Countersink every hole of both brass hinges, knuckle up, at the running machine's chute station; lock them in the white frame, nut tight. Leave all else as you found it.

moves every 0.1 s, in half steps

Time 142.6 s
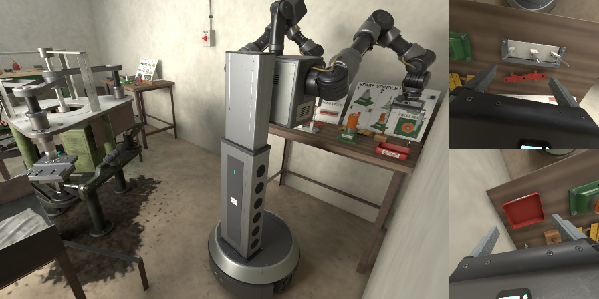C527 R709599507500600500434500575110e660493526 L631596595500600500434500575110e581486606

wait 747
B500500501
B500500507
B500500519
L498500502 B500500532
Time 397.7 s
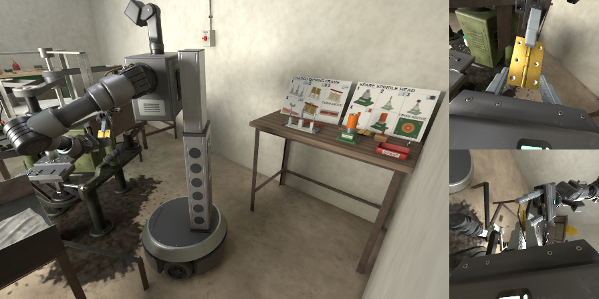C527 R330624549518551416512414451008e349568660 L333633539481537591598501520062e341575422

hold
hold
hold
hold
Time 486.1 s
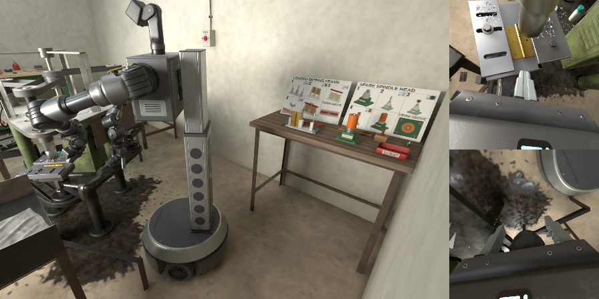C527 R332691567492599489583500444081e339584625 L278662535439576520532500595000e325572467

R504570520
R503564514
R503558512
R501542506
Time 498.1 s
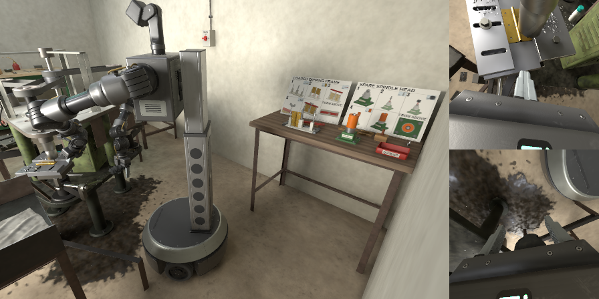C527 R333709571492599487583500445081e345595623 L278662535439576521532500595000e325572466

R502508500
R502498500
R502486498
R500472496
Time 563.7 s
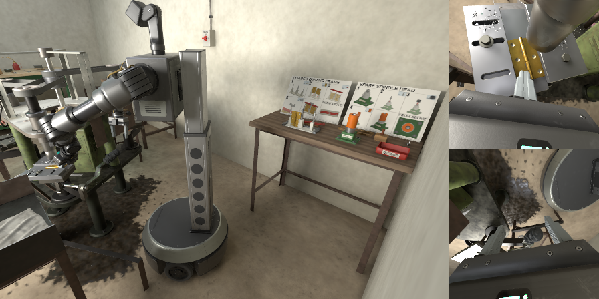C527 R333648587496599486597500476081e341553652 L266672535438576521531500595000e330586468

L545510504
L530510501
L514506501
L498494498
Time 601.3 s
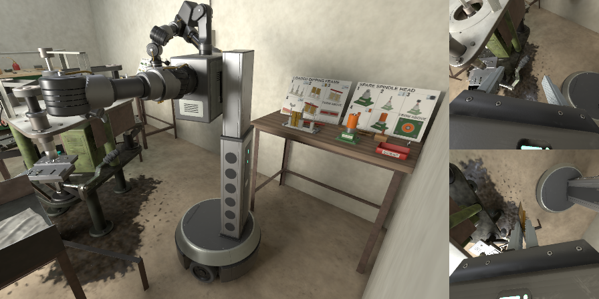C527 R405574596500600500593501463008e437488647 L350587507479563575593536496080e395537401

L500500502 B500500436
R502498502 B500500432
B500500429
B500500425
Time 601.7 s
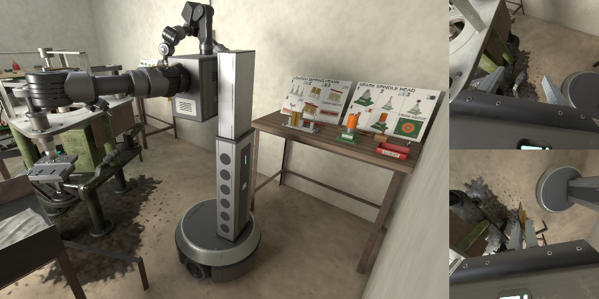C527 R419574612500600500584501445008e461488655 L348587535494563577591536478080e371537422

B500500422
B500500419
B500500416
L502498502 B500500415
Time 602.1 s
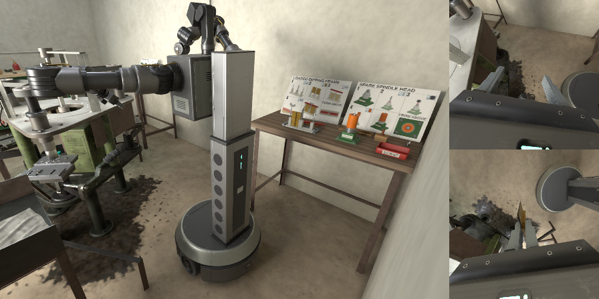C527 R439574626500600501569501427008e490488659 L352587568512563576583536457080e349537452

B500500413
B500500411
B500500411
B500500411
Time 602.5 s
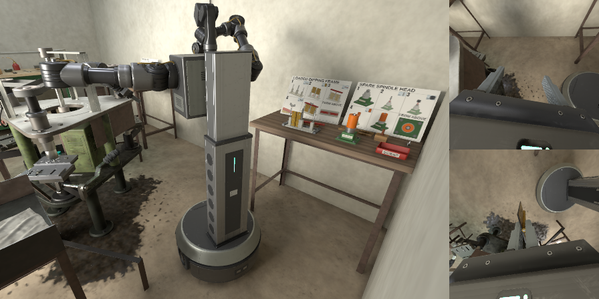C527 R461574635500600501551501414008e522488655 L364587598529563572571536440080e333537491

B500500410
B500500410
B500500411
B500500412
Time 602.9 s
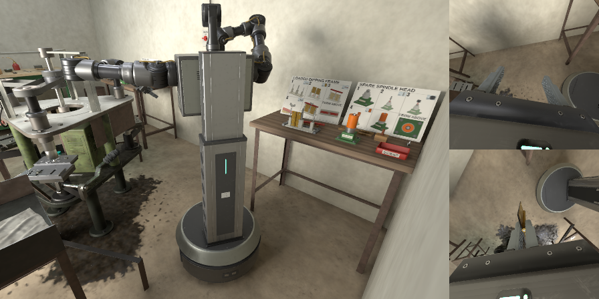C527 R489574639500600501527501404008e552488642 L385587628546563562553536423080e328537533

B500500412
B500500415
B500500416
B500500419
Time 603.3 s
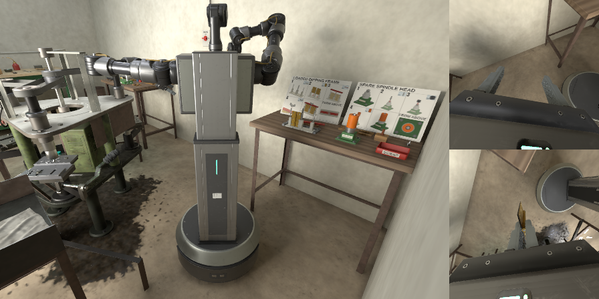C527 R519574635500600501499501400008e578488623 L416587653562563547530536412080e333537573

B500500421
B500500424
B500500428
L498500498 B500500433
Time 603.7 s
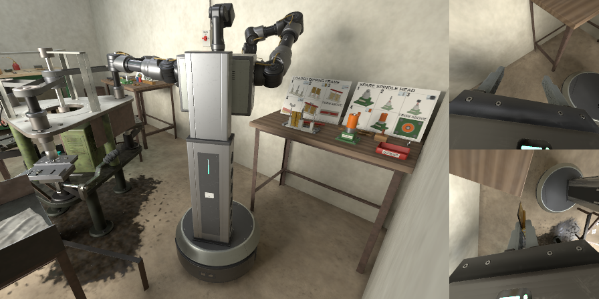C527 R541574626500600500477501403008e596488601 L445587667571563532510536407080e346537607

B500500436
B500500440
B500500443
B500500448
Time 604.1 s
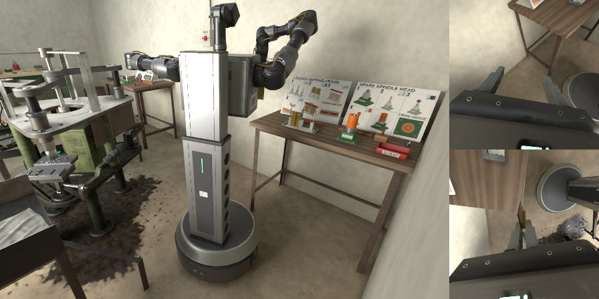C527 R556574615500600500460501408008e606488581 L469587672575563519493536407080e361537631

B500500453
R498498500 B500500458
B500500463
B500500469
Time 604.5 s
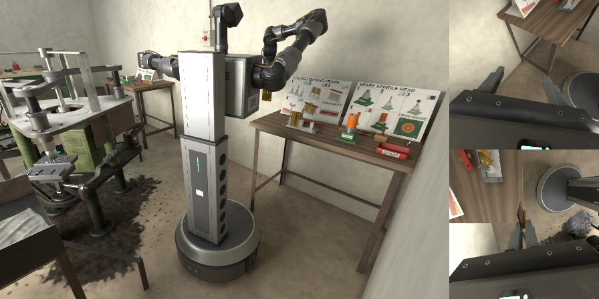C527 R566574606500600500449501414008e611488566 L487587674577563509481536409080e375537647

L498500500 B500500474
B500500479
B500500485
R498500500 L498498500 B500500491
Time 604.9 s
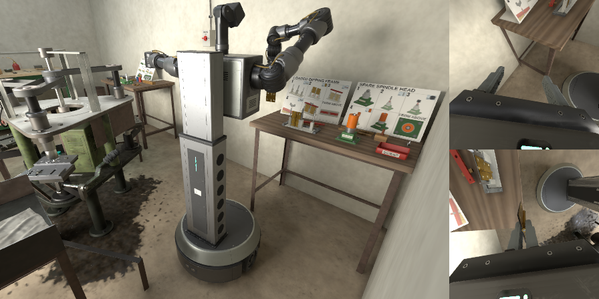C527 R571574601500600500443501418008e613488558 L496587674577563504475536410080e382537654

hold
L498500500
hold
R500498500
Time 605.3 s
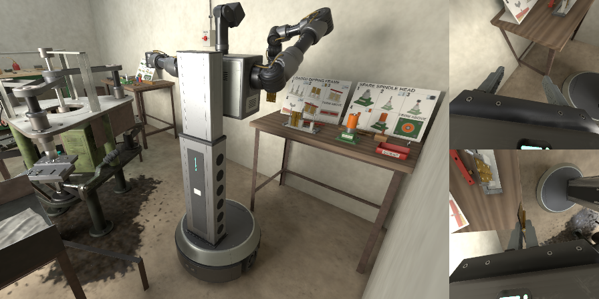C527 R571574601501600500443501418008e613488558 L497587674577563504475536410080e383537654

hold
hold
hold
hold
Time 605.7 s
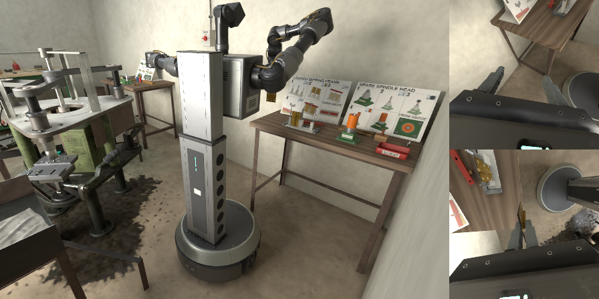C527 R571574601501600500443501418008e613488558 L497587674577563504475536410080e383537654

hold
hold
R518500496
R539502492500502500500
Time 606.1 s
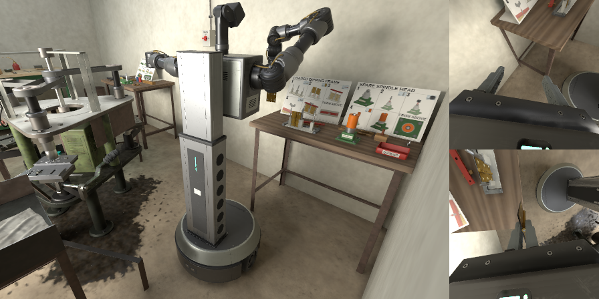C527 R572574601501600500443501418008e614488557 L496587674577563504475536410080e383537654

R567506485500506500500
R587506482500506500500e533496445
R601506480500506500500e534494436
R605504480500506500500e536502436
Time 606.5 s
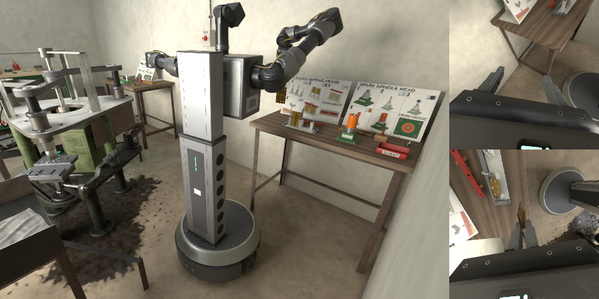C527 R588575598500600500440500420008e621488547 L497587674577563504475536410080e383537654

R604508478500508500500e539516444
R606508478500508500500
R607508480500508498500
R607506480500506498500
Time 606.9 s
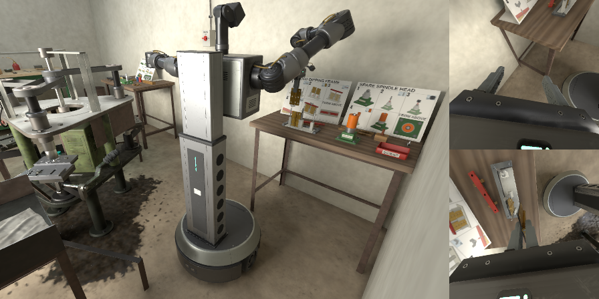C527 R609577594500600500436500423008e629492537 L497587674577563504475536410080e383537654

R603506480500506498500
R593508481500506500500
R567514487e512512481
R541516492500504498500
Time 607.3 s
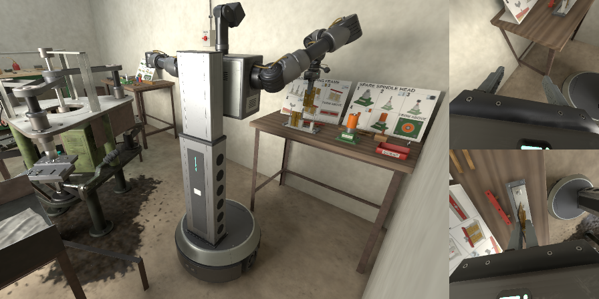C527 R627579590499600500433499426008e633496530 L497587674577563504475536410080e383537654

R518510498
hold
hold
hold
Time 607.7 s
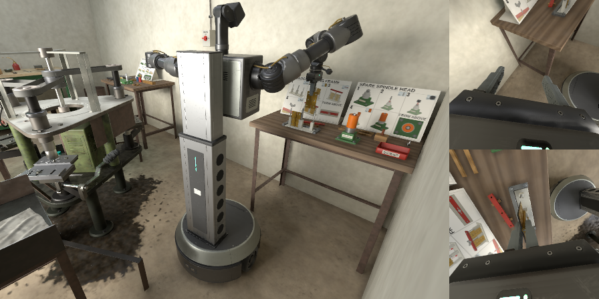C527 R629581590500600500432500427008e633497530 L496587674577563504475536410080e383537654

hold
hold
hold
hold
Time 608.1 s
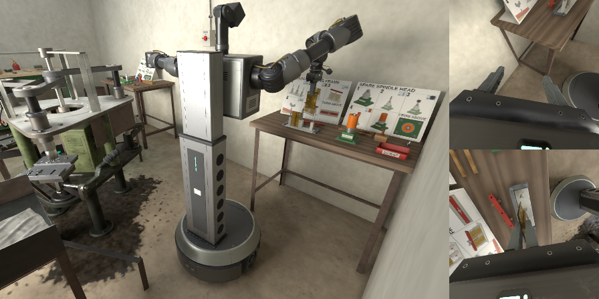C527 R629581590500600500432500427008e633497530 L497587674577563504475536410080e383537654

hold
hold
hold
hold
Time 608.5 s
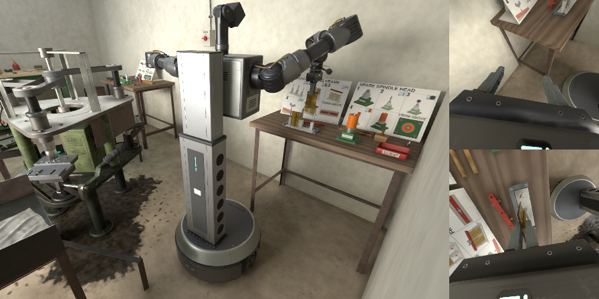C527 R629581590500600500432500427008e633497530 L497587674577563504475536410080e383537654

hold
hold
hold
hold
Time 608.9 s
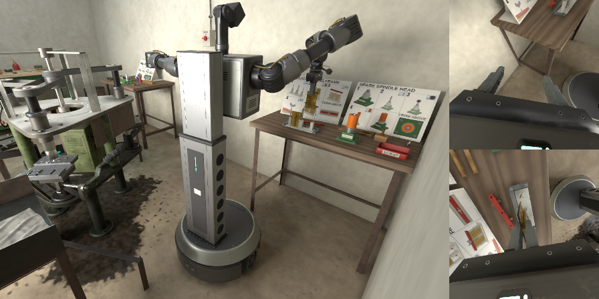C527 R629581590500600500432500427008e633497530 L497587674577563504475536410080e383537654

hold
hold
R500518498
R500538498500500502500
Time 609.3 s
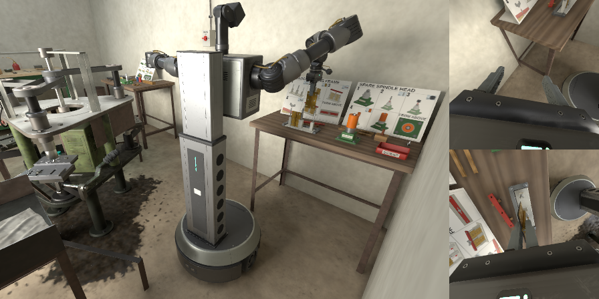C527 R629582590500600500432500427008e634497530 L496587674577563504475536410080e383537654

R500560498
R500570500
R498572502
R496566502
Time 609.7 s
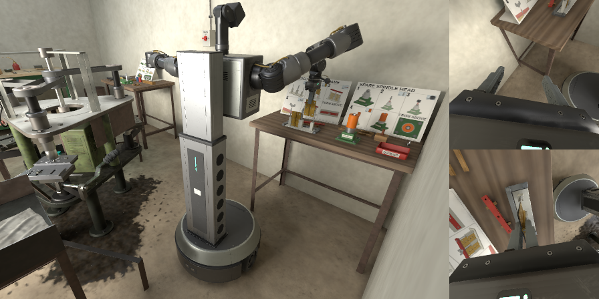C527 R629595590499600500432499427008e637505532 L497587674577563504475536410080e383537654

R496558502e509530513
R500552500e507524511
R500548498
R500546498e511538507
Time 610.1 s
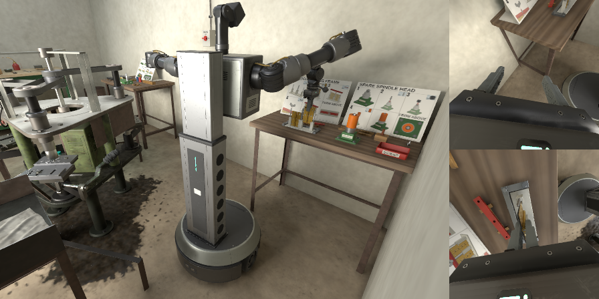C527 R629606590499600500432500427008e639511535 L496587674577563504475536410080e383537654

R500544498e513544505
R500540500e511540505
R500530500
R500522498
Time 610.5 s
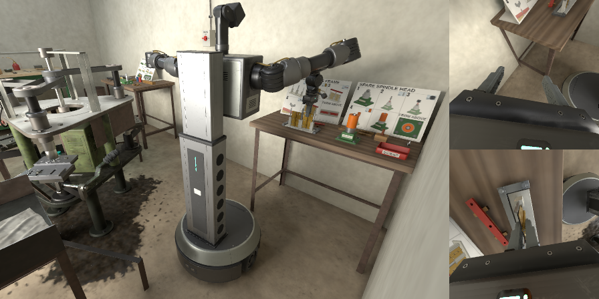C527 R629614590499600500432500427008e641519536 L497587674577563504475536410080e383537654

R500510498
hold
hold
hold
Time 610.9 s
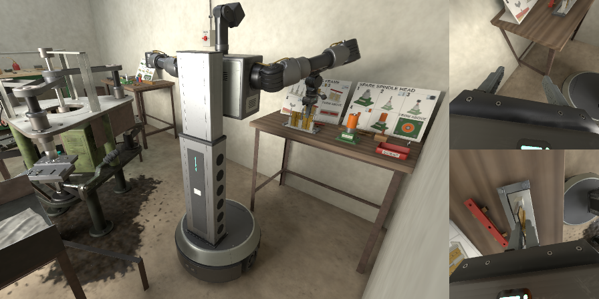C527 R629615590500600500432500427008e641519536 L496587674577563504475536410080e383537654

hold
hold
hold
hold
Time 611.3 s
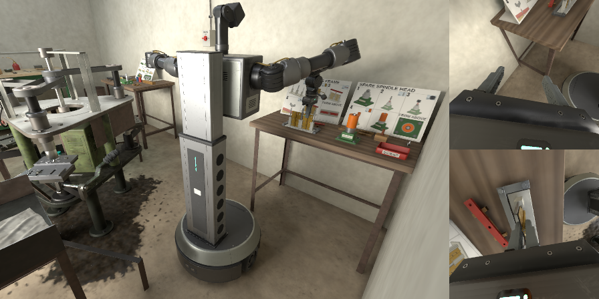C527 R629615590500600500432500427008e641519536 L496587674577563504475536410080e383537654

hold
hold
hold
hold
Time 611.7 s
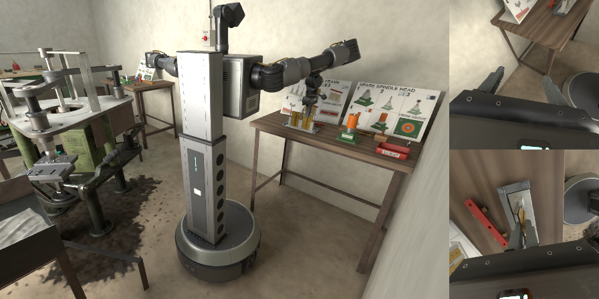C527 R629615590500600500432500427008e641519536 L496587674577563504475536410080e383537654

hold
R500500500
hold
hold
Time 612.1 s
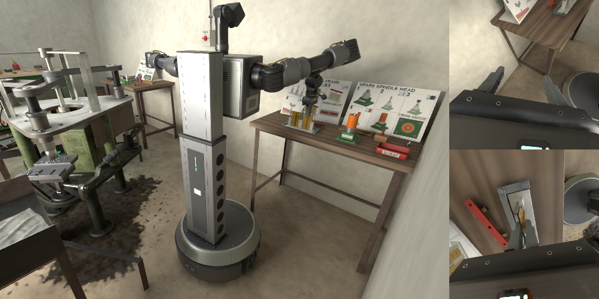C527 R629615590500600500432500427008e641519536 L496587674577563504475536410080e383537654

hold
hold
hold
hold
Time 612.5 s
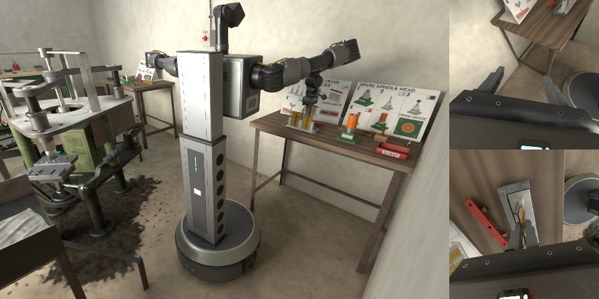C527 R629615590500600500432500427008e641519536 L496587674577563504475536410080e383537654

hold
R500500500500500500516
hold
hold
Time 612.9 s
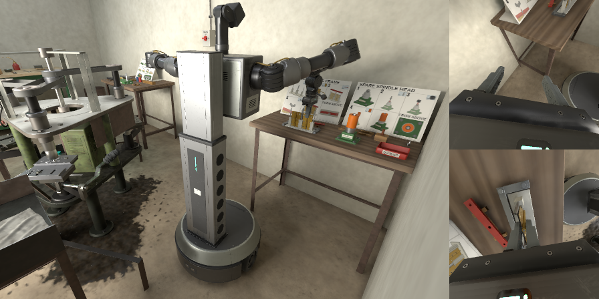C527 R629615590500600500432500427010e641519536 L496587674577563504475536410080e383537654

hold
R500498500
R500484498
R500464498
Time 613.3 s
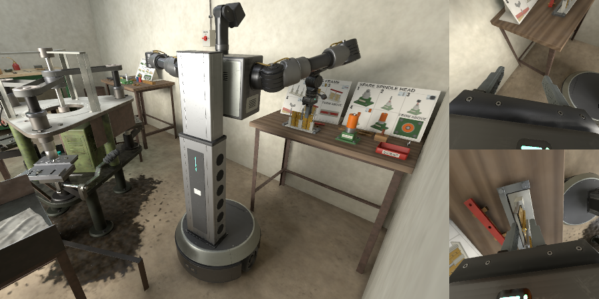C527 R629614590500600500432500427024e641519536 L497587674577563504475536410080e383537654

R502434504500498500500
R508414515500496500500
R518420544500488500500
R531446573500480500518e467466557
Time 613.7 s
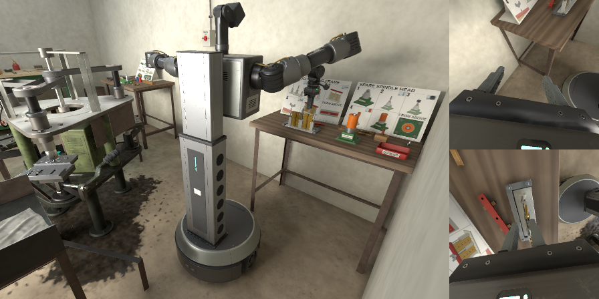C527 R630600593500600500435500424024e638511536 L496587674577563504475536410080e383537654

R541478596500474500500e462484586
R544502600500472500500e461504594
R536540585500476500500e468530589
R528574562500482498500
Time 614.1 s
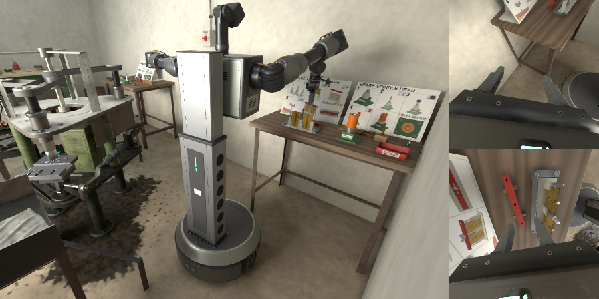C527 R638599612499600500449499414042e631511553 L496587674577563504475536410080e383537654

R515596533502490498500
R507602513e512580521
R502588502
R502564498500500500500
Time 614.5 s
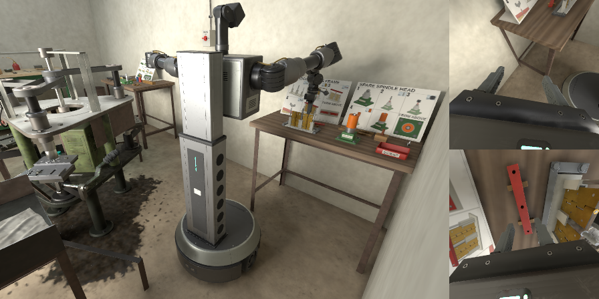C527 R640616617499600500453500412042e631525560 L496587674577563504475536410080e383537654

R500532500
hold
R498502500
hold
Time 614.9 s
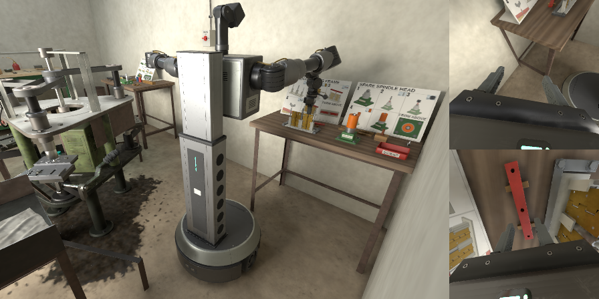C527 R640622617500600500453500412042e631528560 L496587674577563504475536410080e383537654

hold
hold
hold
hold
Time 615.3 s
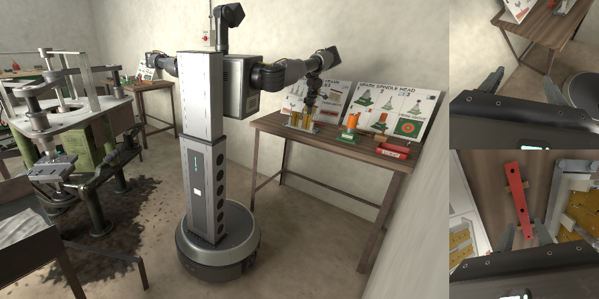C527 R640622616500600500453500412042e632528560 L496587674577563504475536410080e383537654

hold
hold
hold
hold
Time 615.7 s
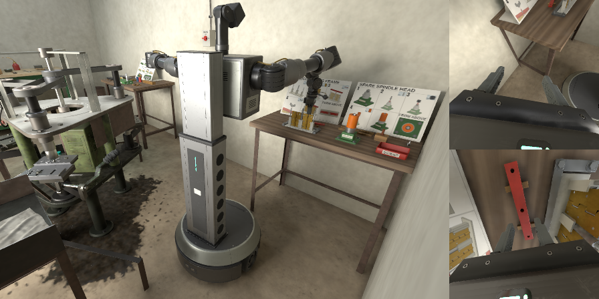C527 R640622616499600500453500412042e632528560 L496587674577563504475536410080e383537654

hold
hold
hold
hold
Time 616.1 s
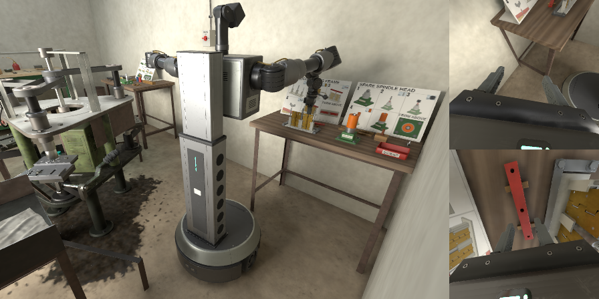C527 R640622616500600500453500412042e632528560 L496587674577563504475536410080e383537654

hold
hold
hold
hold
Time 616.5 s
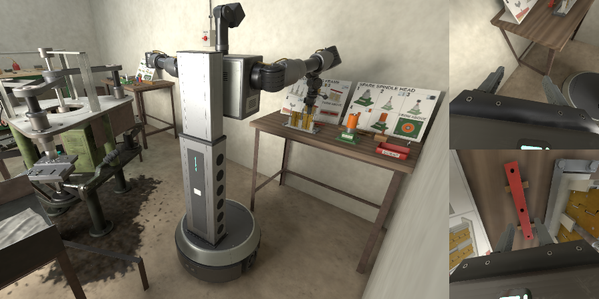C527 R640622616500600500453500412042e632528560 L496587674577563504475536410080e383537654

hold
R504498498
R508498495
R511498493
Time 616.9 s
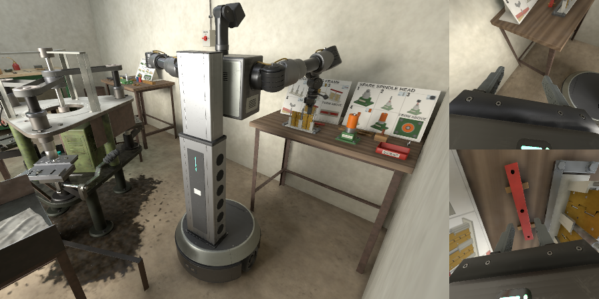C527 R641622616500600500453500412042e632528560 L496587674577563504475536410080e383537654

R513500493
R513498493500502500500
R513498493
R511498493
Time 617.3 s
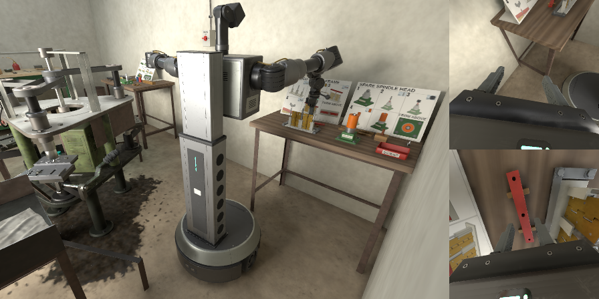C527 R643622615499600500452500412042e632528559 L496587674577563504475536410080e383537654

R508498495
R504500498
R502500500
R500500500500500498500
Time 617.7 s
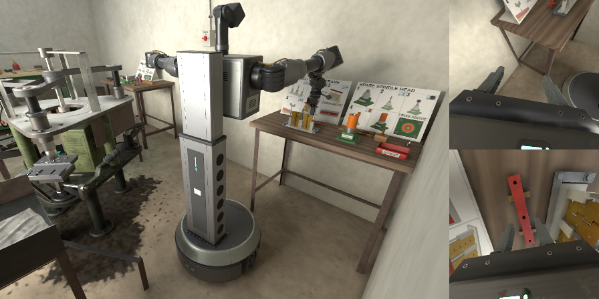C527 R644622614499600500452500412042e633528558 L496587674577563504475536410080e383537654

hold
hold
hold
hold
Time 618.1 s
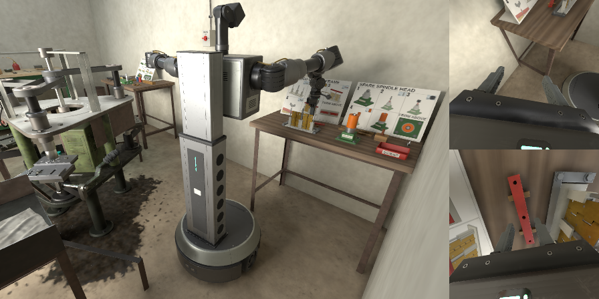C527 R644622614500600500452500412042e633527558 L496587674577563504475536410080e383537654

hold
hold
hold
hold
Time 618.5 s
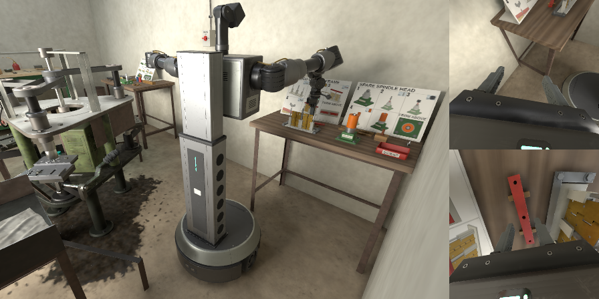C527 R644622614500600500452500412042e633527558 L496587674577563504475536410080e383537654

hold
hold
hold
hold
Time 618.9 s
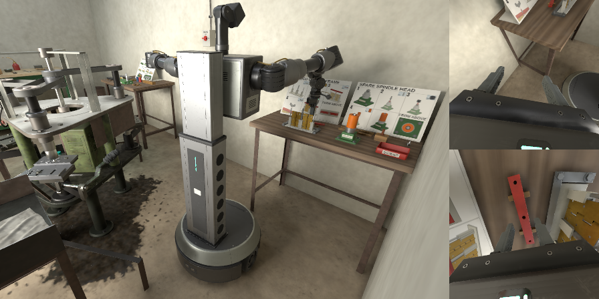C527 R644622614500600500452500412042e633527558 L496587674577563504475536410080e383537654

hold
hold
R502518500502500500496
R502536500
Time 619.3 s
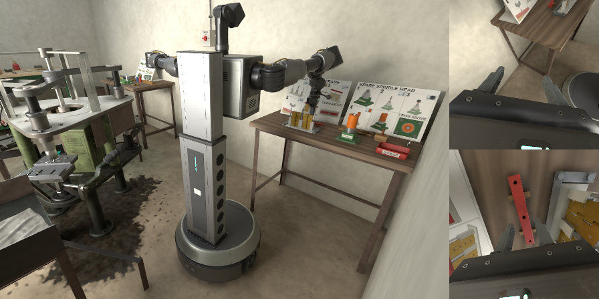C527 R644622614500600500452500412042e633528558 L496587674577563504475536410080e383537654

R500544498500500502500
R500540500
R500534500
R500528500
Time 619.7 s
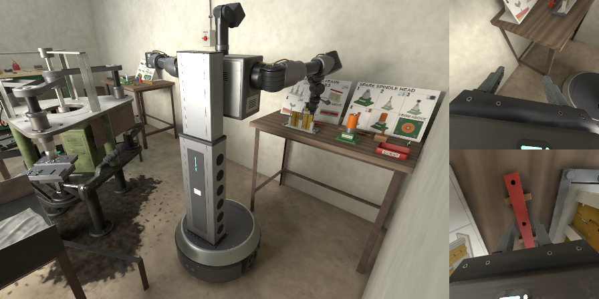C527 R644631614499600500453500412038e633534559 L497587674577563504475536410080e383537654

R500516500
hold
R500500500
R500500500500500500462
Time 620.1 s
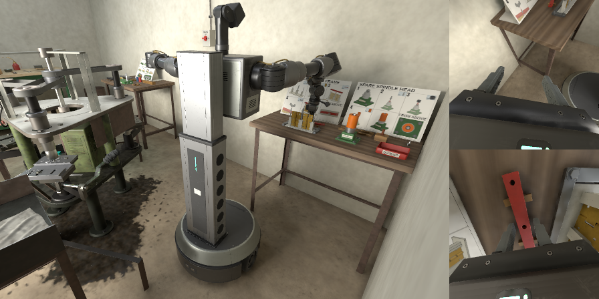C527 R644633614500600500453500412038e633535560 L497587674577563504475536410080e383537654

hold
hold
hold
hold
